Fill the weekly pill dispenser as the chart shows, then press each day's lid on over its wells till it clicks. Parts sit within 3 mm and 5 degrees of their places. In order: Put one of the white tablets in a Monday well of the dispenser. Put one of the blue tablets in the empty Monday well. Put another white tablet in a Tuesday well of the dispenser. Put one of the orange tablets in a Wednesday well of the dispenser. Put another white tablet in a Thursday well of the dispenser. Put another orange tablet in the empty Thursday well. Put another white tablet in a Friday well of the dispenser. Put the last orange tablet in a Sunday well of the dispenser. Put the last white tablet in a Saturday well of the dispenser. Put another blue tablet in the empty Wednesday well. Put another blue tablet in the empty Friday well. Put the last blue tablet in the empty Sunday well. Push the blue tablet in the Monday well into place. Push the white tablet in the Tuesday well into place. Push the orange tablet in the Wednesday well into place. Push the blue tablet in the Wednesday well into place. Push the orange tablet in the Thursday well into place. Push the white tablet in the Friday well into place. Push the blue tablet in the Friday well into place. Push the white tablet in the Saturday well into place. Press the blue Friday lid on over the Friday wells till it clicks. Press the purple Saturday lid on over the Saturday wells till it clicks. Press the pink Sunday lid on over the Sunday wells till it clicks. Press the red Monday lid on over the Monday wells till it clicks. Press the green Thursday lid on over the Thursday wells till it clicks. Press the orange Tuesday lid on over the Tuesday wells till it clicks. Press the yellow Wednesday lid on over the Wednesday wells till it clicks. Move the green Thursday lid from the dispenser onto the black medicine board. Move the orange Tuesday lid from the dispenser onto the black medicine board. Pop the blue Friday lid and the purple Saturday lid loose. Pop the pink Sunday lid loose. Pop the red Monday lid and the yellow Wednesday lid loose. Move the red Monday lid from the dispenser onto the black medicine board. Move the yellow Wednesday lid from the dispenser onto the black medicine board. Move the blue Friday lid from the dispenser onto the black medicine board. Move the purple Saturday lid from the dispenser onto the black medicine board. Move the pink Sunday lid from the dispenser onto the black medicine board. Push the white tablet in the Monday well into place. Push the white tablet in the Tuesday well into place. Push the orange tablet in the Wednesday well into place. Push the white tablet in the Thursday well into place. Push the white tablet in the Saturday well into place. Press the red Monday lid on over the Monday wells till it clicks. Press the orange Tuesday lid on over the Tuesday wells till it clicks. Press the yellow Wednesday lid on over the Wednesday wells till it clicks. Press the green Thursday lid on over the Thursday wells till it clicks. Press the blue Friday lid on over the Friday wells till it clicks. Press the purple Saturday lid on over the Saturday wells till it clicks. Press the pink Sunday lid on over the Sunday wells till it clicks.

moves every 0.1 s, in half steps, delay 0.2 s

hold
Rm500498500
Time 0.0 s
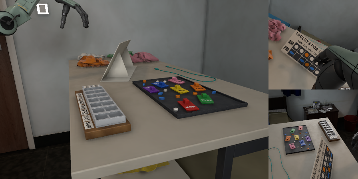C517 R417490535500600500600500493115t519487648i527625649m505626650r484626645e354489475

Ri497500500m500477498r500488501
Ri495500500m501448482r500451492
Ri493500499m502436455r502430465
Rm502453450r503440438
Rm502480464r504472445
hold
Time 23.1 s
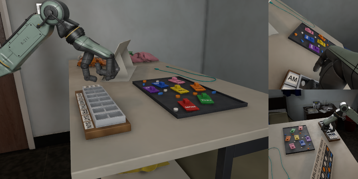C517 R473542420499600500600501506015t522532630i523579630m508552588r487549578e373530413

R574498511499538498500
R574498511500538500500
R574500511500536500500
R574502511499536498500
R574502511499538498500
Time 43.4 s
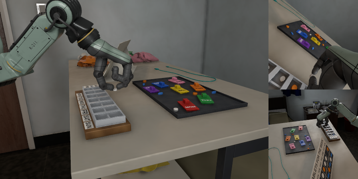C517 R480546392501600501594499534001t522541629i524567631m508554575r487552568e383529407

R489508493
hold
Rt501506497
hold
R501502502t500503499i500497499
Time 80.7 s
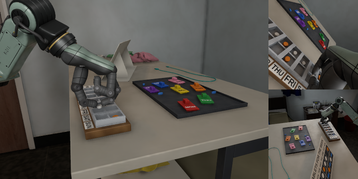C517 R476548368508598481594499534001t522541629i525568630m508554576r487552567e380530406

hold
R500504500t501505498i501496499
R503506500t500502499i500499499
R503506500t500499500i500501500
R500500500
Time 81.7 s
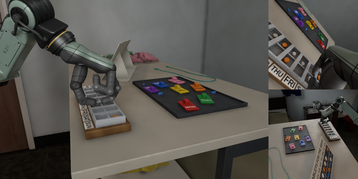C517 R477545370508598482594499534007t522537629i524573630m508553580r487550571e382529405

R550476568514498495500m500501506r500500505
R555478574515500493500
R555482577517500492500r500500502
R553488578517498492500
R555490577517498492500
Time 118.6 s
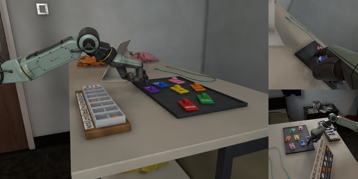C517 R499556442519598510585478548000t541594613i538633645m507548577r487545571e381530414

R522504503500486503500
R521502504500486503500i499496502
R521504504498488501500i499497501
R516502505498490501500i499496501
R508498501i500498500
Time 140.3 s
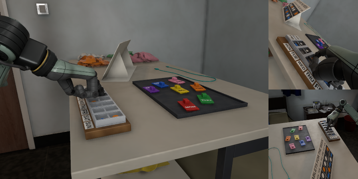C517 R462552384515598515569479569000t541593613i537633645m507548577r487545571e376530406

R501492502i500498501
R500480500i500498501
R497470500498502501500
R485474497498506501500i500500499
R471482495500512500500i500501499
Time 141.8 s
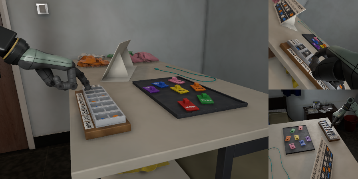C517 R450545383517598512579479557000t541593613i537632645m507548577r487545571e368530414

R500526500
R500518500
R501510502
R502506503
R505504504500502500500i500499501
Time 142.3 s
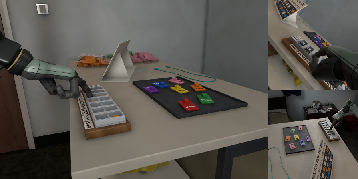C517 R450552383516598512579479557000t541593613i537633644m507548577r487545571e367530416

R507502502i500498501
R508500501i500497502
R506498501i500496502
R501492502
R500480500i500498501
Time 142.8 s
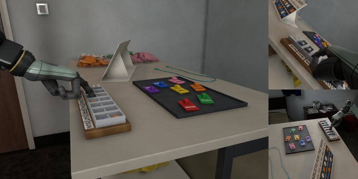C517 R452552384517598513580479556000t541593613i537633645m507548577r487545571e367530416

R502470496i500499500
R507472479i500501499
R511478461
R510488457
R509496463
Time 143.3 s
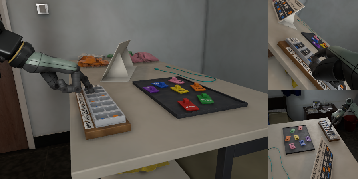C517 R453546381517598512580479557000t541593613i537631645m507548577r487545571e371530411

R507498479
hold
hold
hold
R500514500499502498500
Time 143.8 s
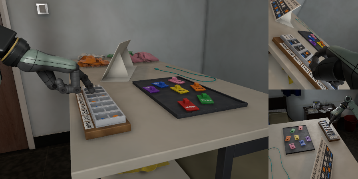C517 R454545374517598512580479557000t541593613i537632645m507548577r487545571e374530407

R501528502
R501530502
R500526500
R500518500
R500510500
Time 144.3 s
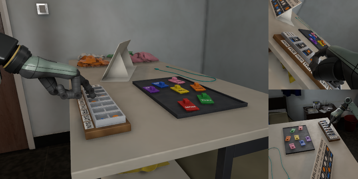C517 R454550374517598512580479556000t541593613i537632645m507548577r487545571e372530409

R502506499
R500504497500500500500
R502502496i499498501
Ri499497501
R500498497
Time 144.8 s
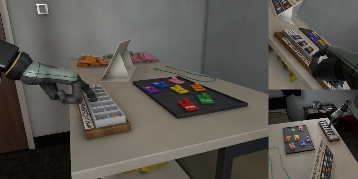C517 R455552374518598512580478556000t541593613i537634644m507548577r487545571e372530409

R500492497
R500480500i500497501
R502470499i500499501
R513474490i500501500
R525482480
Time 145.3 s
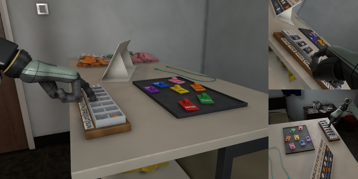C517 R455549374518598512580479556000t541593613i537630645m507548577r487545571e373530408

R535488473
R539492469
R533496474
R522500483500500500500
R511502491
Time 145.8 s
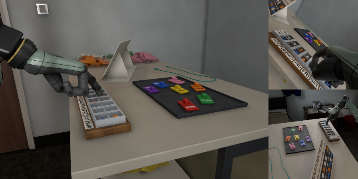C517 R463545367517598512580479556000t541593613i537632645m507548577r487545571e381529399

hold
hold
hold
R503514500
R504526502
R504530502
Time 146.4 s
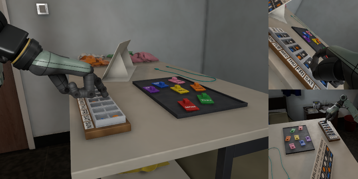C517 R465546365517598512580479556000t541593613i537632645m507548577r487545571e382529398

R501524502
R498518501
R500510500
R501504502
R504504505
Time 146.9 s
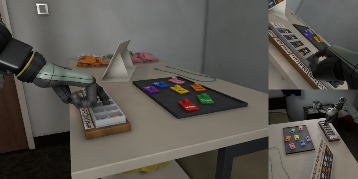C517 R466552366517598512580479556000t541593613i537633645m507548577r487545571e381529399

R506502505
R505502504i500497501
R502498503
R501492502
R500480500i500497501
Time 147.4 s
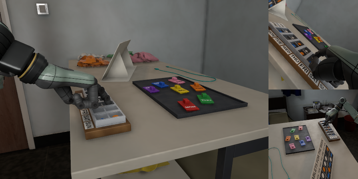C517 R467552367518598512580478556000t541593613i537633645m507548577r487545571e381529400

R499470498i500499500
R481472492i500501500
R465478484
R462488484
R469496486
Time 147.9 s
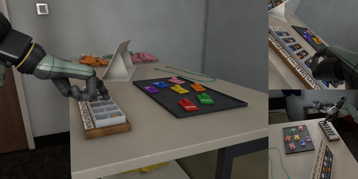C517 R464546365518598512580479556000t541593613i537631645m507548577r487545571e381529398

R483498491
hold
hold
hold
R501516502
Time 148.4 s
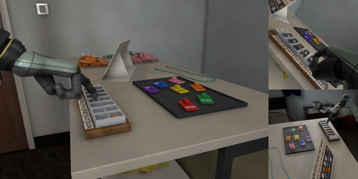C517 R458545363518598512580479556000t541593613i537632645m507548577r487545571e380529398

R504530502
R504530502
R501524502
R498518501
R500510500
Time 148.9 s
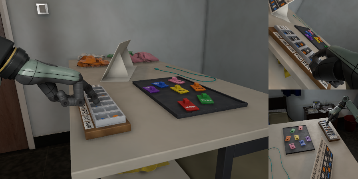C517 R459551363517598512580479556000t541593613i537632645m507548577r487545571e379529400

R500506500i500499500
R498504501500500503500
R498504504
R498502504i500497501
R498498501
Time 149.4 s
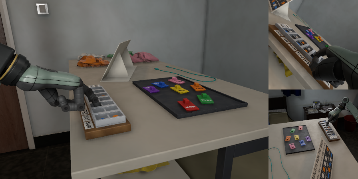C517 R459552363517598513580479556000t541593613i537634644m507548577r487545571e378529400

R500494500i500496502
R500482500
R502470499
R506472488i500500499
R510482474i500501499
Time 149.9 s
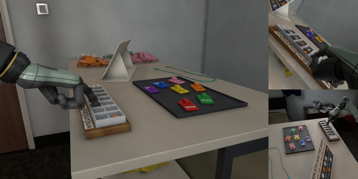C517 R459549364517598512580479556000t541593613i537630646m507548577r487545571e379529399

R515488463i500502499
R516490459
R514494466
R510500477499500498500
R506502488
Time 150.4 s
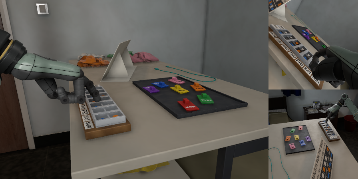C517 R462545355516598512580480556000t541593613i537632645m507548577r487545571e385527391

hold
hold
hold
R501512502
R502524503
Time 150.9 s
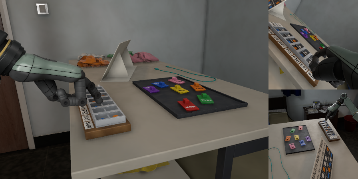C517 R463545353517598512580479556000t541593613i537632645m507548577r487545571e385527390

R502526503
R501524502
R500518500
R500510500
R497504502
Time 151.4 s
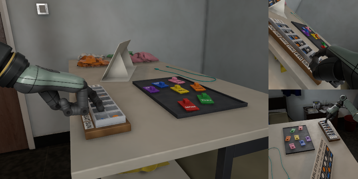C517 R463552354517598512580479556000t541593613i537632645m507548577r487545571e384527392

R494502505
R494502505
R494500505i500499501
R497496502
R500492500i500498501
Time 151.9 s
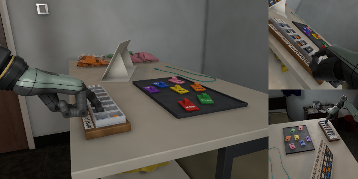C517 R462552355517598512580479556000t541593613i537633645m507548577r487545571e383528393

R500480500
R500470497
R505474486
R509482473i500501499
R513488462
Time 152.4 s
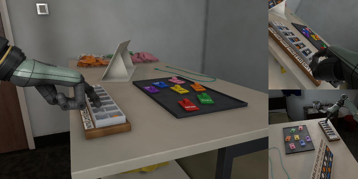C517 R463546353517598512580479556000t541593613i537631646m507548577r487545571e385527391

R512492457
R510496464
R508500474
R505502486
hold
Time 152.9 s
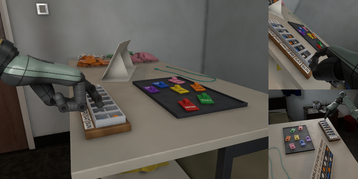C517 R465545343517598512580479556000t541593613i537632645m507548577r487545571e389524383

hold
hold
R502512503500502500500
R505524506
R504526505
R501522502
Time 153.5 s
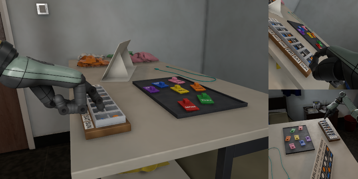C517 R466547343517598512581479555000t541593613i537632645m507548577r487545571e389524383

R500518500
R498512501500502500500
R494506505500510500500
R490502510499518498500
R488500514500520500500i500499501
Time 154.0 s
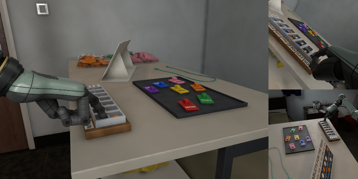C517 R466552344517598512581479554000t541593613i537632644m507548577r487545571e387525386

R488500514500518500500
R493496508500512500500
R497492502
R500480500
R501470502
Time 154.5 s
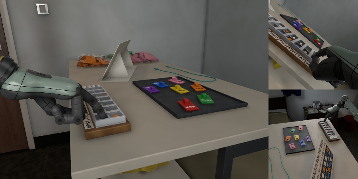C517 R464551347519598509589479541000t541593613i537632645m507548577r487545571e383527392

R509466515498502504500
R519466534498504507500
R529462553495504509500
R536458569494504512500
R541458579495506514500
